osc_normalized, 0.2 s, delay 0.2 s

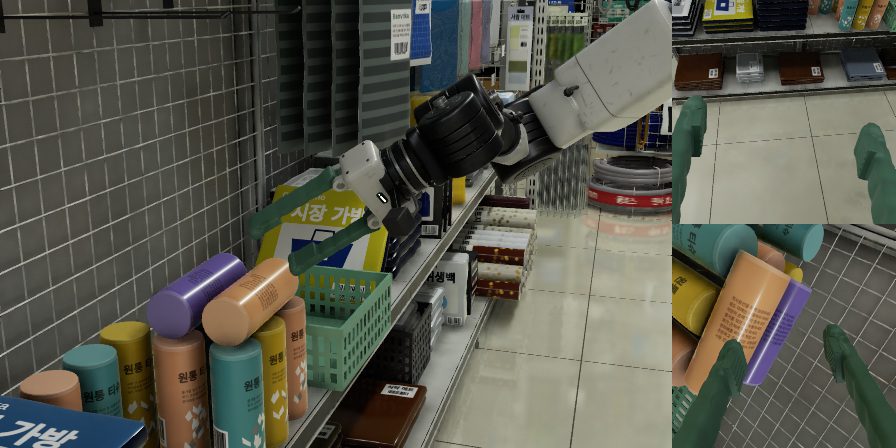R 729 -433 282, 68 -49 -54, 68 17 71, 66. L 467 490 526, 53 -66 -53, -82 -56 -12, 124. Camera 1089 454 571, -42 -87 -27, -90 44 -1

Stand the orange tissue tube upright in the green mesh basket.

[0.023, -0.007, -0.045, 0.112, 0.008, -0.191, -0.06, 0.000, -0.001, 0.000, 0.000, 0.000, 0.000, -1.00]
